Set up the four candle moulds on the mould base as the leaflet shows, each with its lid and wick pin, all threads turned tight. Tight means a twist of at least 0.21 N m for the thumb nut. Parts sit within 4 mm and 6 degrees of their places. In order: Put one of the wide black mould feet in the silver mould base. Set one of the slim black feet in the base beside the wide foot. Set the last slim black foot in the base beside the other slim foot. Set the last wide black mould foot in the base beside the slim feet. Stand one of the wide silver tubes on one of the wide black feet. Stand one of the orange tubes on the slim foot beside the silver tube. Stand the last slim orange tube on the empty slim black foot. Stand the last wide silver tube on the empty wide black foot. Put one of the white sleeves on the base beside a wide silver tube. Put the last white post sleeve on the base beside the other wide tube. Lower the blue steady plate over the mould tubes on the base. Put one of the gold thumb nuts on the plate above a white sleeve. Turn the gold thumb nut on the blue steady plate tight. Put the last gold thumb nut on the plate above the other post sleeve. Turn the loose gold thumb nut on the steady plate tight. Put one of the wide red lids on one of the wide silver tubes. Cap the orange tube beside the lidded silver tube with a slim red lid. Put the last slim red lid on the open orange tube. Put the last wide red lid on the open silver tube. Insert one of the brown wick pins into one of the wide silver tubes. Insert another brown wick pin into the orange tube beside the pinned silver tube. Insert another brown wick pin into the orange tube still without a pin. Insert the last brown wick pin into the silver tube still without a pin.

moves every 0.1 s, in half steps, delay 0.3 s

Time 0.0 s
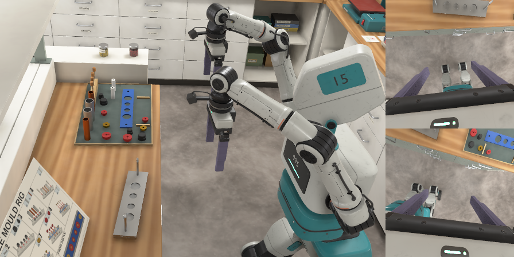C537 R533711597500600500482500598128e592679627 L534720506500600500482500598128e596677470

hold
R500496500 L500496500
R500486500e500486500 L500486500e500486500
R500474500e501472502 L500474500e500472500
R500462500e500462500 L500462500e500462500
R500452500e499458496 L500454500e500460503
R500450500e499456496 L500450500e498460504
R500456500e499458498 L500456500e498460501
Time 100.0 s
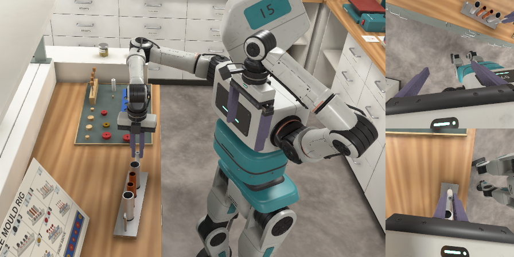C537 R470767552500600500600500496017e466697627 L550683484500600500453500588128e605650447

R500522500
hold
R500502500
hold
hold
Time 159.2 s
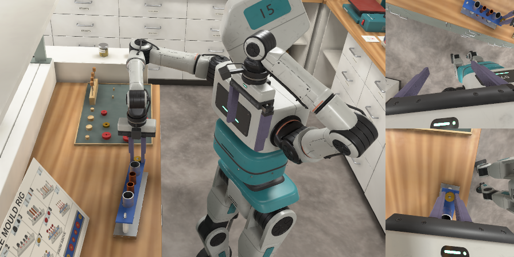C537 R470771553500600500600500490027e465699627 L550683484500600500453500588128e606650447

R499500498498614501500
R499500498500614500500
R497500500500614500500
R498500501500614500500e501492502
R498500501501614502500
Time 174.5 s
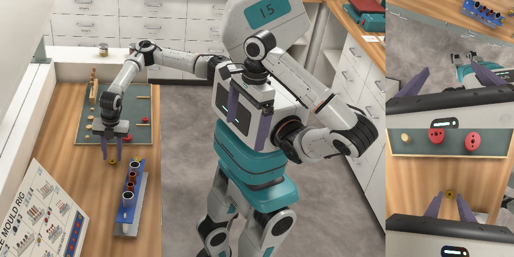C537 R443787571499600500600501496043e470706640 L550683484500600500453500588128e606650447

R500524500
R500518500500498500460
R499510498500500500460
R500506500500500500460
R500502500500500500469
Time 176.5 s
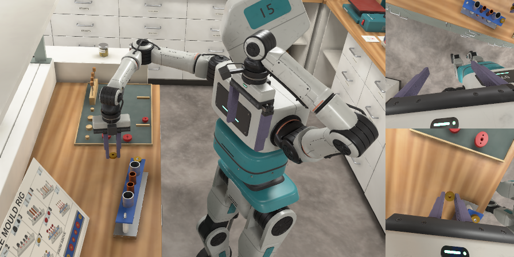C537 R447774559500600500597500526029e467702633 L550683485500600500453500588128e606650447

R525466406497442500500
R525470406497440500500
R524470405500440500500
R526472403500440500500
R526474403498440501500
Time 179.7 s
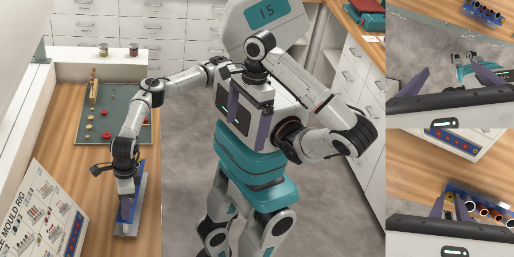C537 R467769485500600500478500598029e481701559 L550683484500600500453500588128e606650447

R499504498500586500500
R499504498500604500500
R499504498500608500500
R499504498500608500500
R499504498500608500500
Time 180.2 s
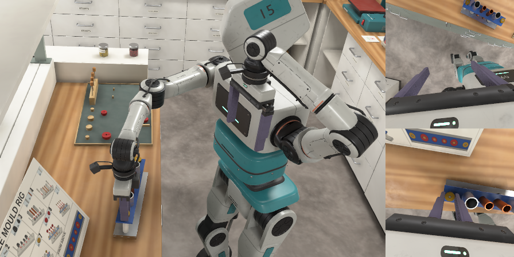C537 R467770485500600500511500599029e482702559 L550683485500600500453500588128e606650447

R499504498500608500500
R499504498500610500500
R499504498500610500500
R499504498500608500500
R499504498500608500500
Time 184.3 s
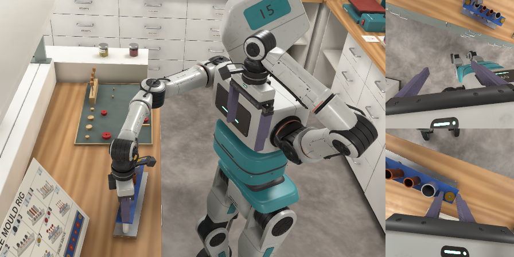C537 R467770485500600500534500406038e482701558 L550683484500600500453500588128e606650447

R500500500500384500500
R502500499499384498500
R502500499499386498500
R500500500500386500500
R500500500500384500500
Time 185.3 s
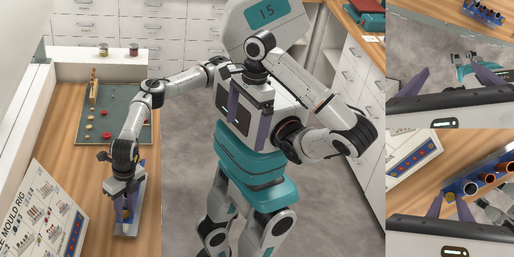C537 R467771485500600500557500582038e482702559 L550683484500600500453500588128e606650447

R498500501500384500500
R498500501500388500500
R500500500500406500500
R500500500501430502481
R500500500501462502500
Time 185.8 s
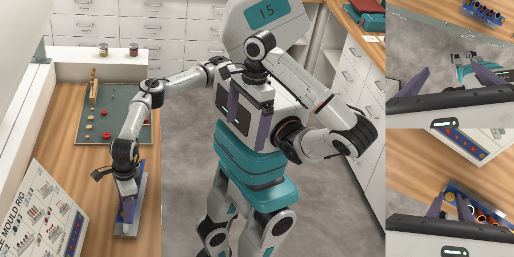C537 R467771485500600500453500588038e481702559 L550683484500600500453500588128e606650447

R500500500500488500500
hold
hold
R500500500500500500500
hold
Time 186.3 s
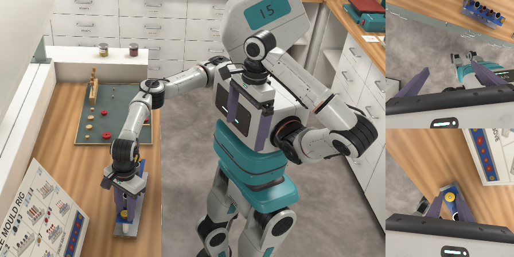C537 R467771485500600500420500560031e482702559 L550683484500600500453500588128e606650447

hold
R500500500500548500500
R502500499500596500500
R502500499500612500500
R502500499500614500500
R502500499500614500500
R502500499500614500500
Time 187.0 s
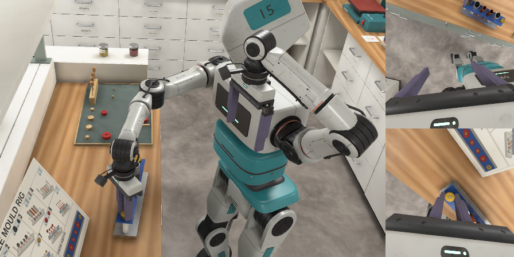C537 R467771485500600500446500584029e482702559 L550683484500600500453500588128e606650447

R502500499500614500500
R500500497500614500500
R500500497500614500500
R500500497500614500500
R500500497500614500500
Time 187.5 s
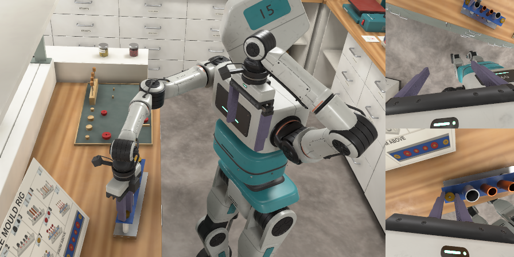C537 R467771485500600500549500587029e482702559 L550683485500600500453500588128e606650447

R500500497498614501500
R500500497498614501500
R499500498500614500500
R499500498500614500500
R499500498498614501500
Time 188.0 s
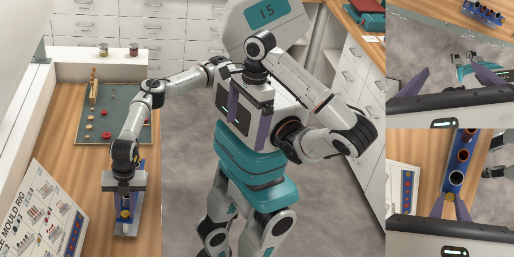C537 R467771485500600500600500498029e482702558 L550683485500600500453500588128e606650447

R499500498498614501500
R499500498500614500500
R499500498500614500500
R499500498500614500500
R499500498500614500500
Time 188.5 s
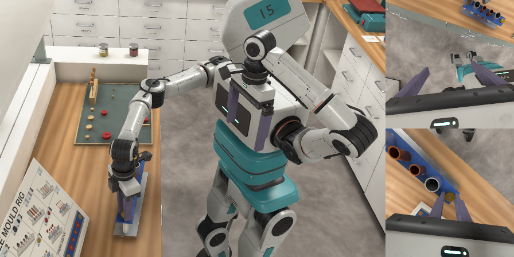C537 R467771485500600500545500411029e482701559 L550683485500600500453500588128e606650447

R498500501500614500500
R500500500500614500500e500488500
R500500500500612500500
R500500500500600500500
R500500500500580500500
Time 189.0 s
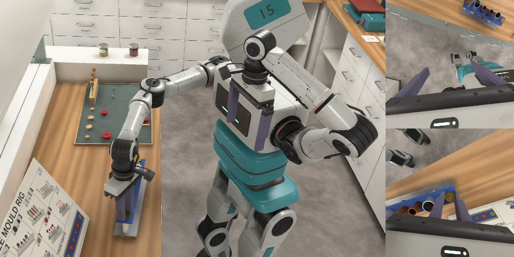C537 R467771485500600500442500418029e481701559 L550683485500600500453500588128e606650447

R500500500500546500500
R500500500500516500500
hold
hold
R500500500500500500510
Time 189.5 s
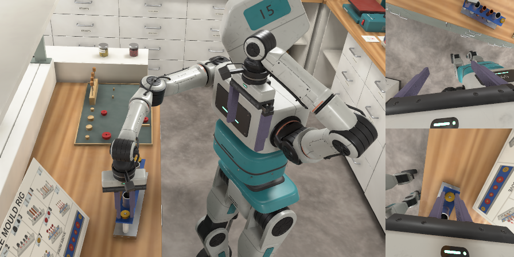C537 R467771485500600500401500485029e482699559 L550683484500600500453500588128e606650447

hold
hold
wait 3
R500500500500474500500
R500500500500428500500
R498500501500396500500
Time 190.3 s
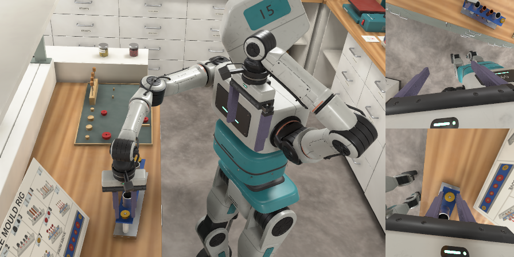C537 R467771485500600500401500486039e482699559 L550683484500600500453500588128e606650447

R498500501500386500500
R499500498501384502500
R499500498501384502500
R500500497500386500500
R500500497500386500500
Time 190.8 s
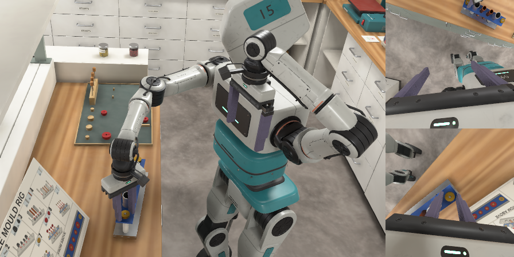C537 R467771485500600500432500426039e481700559 L550683484500600500453500588128e606650447

R500500500500384500500
R500500500500384500500
R500500500500386500500
R502500499500386500500
R502500499500384500500
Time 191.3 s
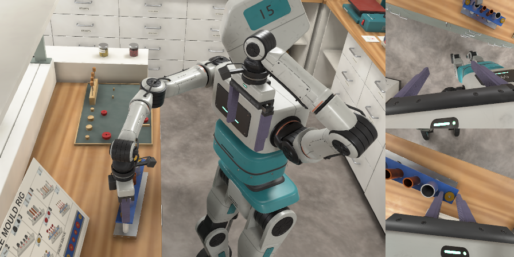C537 R467771485500600500534500406039e482701558 L550683484500600500453500588128e606650447

R502500499500384500500
R500500500500386500500
R500500500500386500500
R501500502500384500500
R501500502500384500500
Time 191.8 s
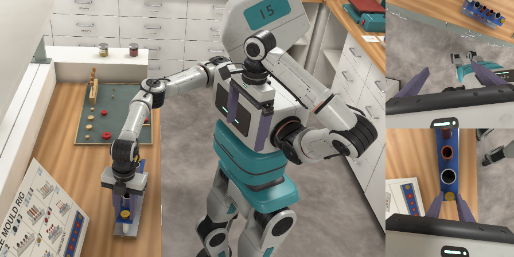C537 R467771485500600500599500488039e482701558 L550683484500600500453500588128e606650447

R500500500500386500500
R500500500502386499500
R501500502502386499500
R501500502500386500500
R498500501500384500500
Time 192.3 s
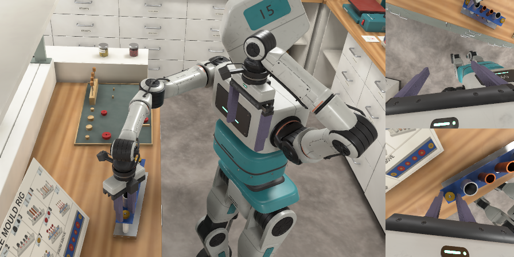C537 R467771485500600500557501582039e481702559 L550683484500600500453500588128e606650447

R498500501500384500500
R500500500500396500500
R500500500500416500500
R500500500500446500480
R500500500500476500500
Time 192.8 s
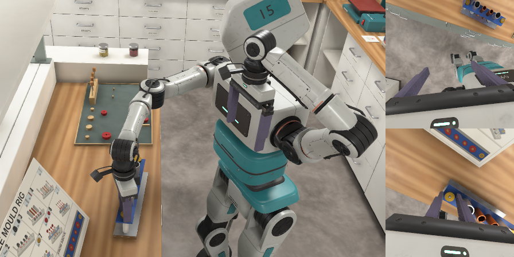C537 R467771485500600500453500588039e481702559 L550683484500600500453500588128e606650447

hold
hold
hold
hold
hold
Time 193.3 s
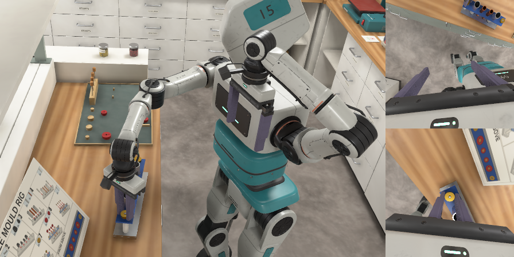C537 R467771485500600500420500560029e481702559 L550683484500600500453500588128e606650447

hold
R500500500500548500500
R502500499500596500500
R502500499500612500500
R502500499500614500500
R500500497500614500500
R500500497500614500500
R500500497500614500500
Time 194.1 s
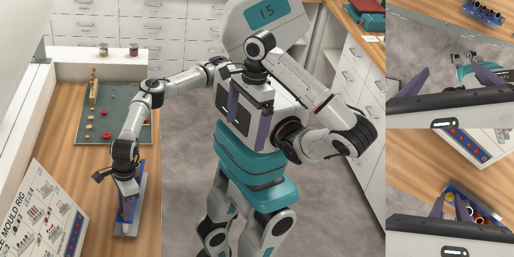C537 R467771485500600500465500594029e481702559 L550683484500600500453500588128e606650447

R499500498500614500500
R499500498500614500500
R499500498500614500500
R499500498500614500500
R499500498500614500500
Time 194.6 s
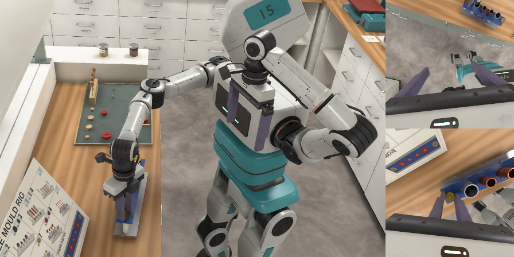C537 R467771485500600500566500575029e482702559 L550683485500600500453500588128e606650447

R499500498500614500500
R499500498500614500500
R499500498500614500500
R499500498500614500500
R499500498500614500500
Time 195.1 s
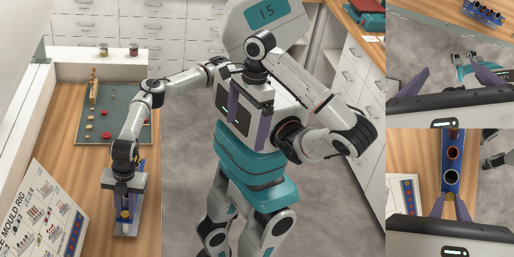C537 R467771485500600500597500477029e482701558 L550683485500600500453500588128e606650447

R500500500500614500500
R500500500500614500500
R500500500500614500500
R500500500500614500500
R500500500500614500500
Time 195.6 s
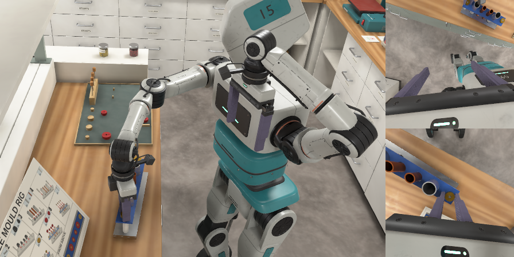C537 R467771485500600500525500403029e482701558 L550683485500600500453500588128e606650447

R500500500500614500500
R500500500500612500500
R500500500500600500500
R500500500500582500500
R500500500500546500500
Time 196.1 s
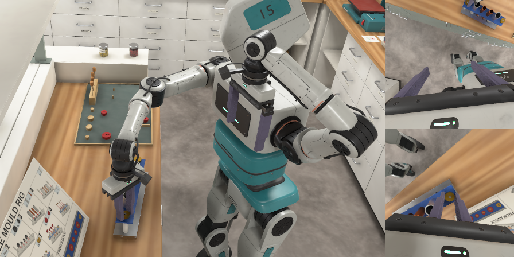C537 R467771485500600500426500433029e481700559 L550683485500600500453500588128e606650447

R500500500500516500500
hold
hold
R500500500500500500510
hold
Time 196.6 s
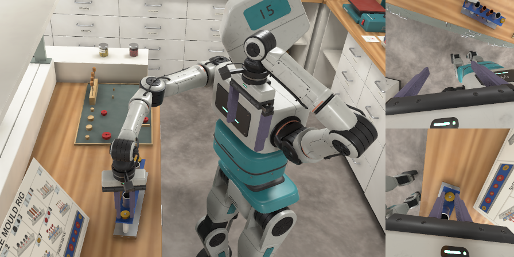C537 R467771485500600500401500486029e481700559 L550683484500600500453500588128e606650447

hold
hold
R500500500500492500500
R500500500500450500500
R500500500500408500500
R499502498500390500500
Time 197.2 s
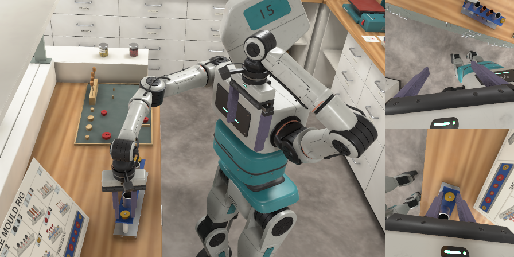C537 R467771485500600500401500486039e481700559 L550683484500600500453500588128e606650447

R499500498500386500500
R499500498501384502500
R500500500501384502500
R500500500500384500500
R500500500500384500500
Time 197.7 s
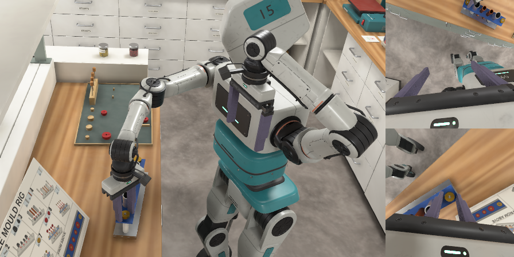C537 R467771485500600500440500420039e482701559 L550683484500600500453500588128e606650447

R500500500500386500500
R502500499500386500500
R500500497499386498500
R502500499500384500500
R500500500500384500500
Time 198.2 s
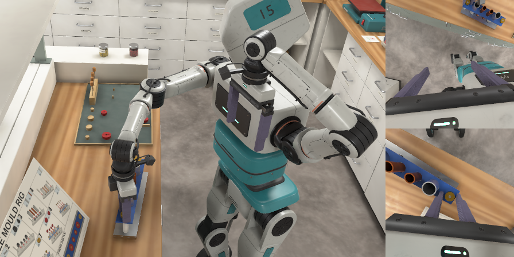C537 R467771485500600500544501410039e482701558 L550683484500600500453500588128e606650447

R500500500500386500500
R500500500500386500500
R502500499500384500500
R501500502500384500500
R501500502500386500500
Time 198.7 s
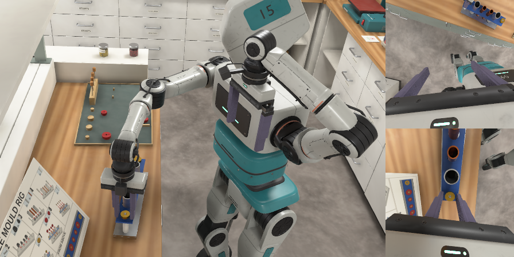C537 R467771485500600500600500498039e482702558 L550683484500600500453500588128e606650447

R500500500500386500500
R500500500500386500500
R501500502500384500500
R501500502500384500500
R498500501500386500500
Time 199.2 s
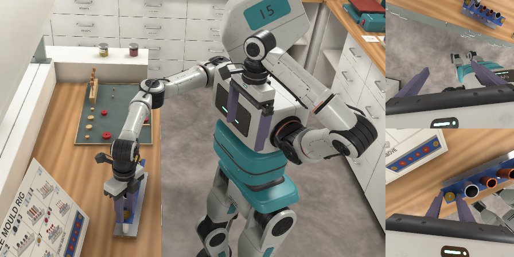C537 R467771485500600500548500588039e481702559 L550683484500600500453500588128e606650447

R498500501501390502500
R500500500501406502500
R500500500500428500480
R500500500500460500500
hold
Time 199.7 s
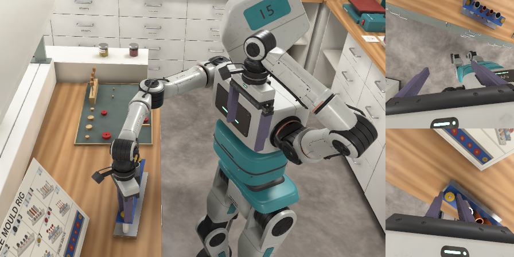C537 R467771485500600500445500583039e481702559 L550683484500600500453500588128e606650447

hold
hold
hold
hold
hold
R500500500500548500500
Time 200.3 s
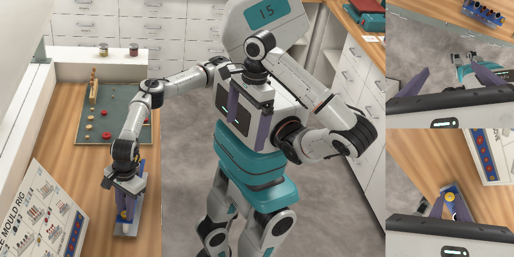C537 R467771485500600500420500560029e481703559 L550683484500600500453500588128e606650447

R502500499500596500500
R500500497500612500500
R500500497500614500500
R500500497500614500500
R500500497500614500500
R499500498500614500500
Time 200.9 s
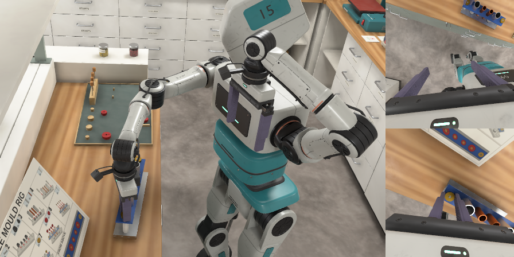C537 R467771485500600500476500597029e481702559 L550683485500600500453500588128e606650447

R499500498500614500500
R499500498500614500500
R499500498500614500500
R499500498500614500500
R499500498500614500500
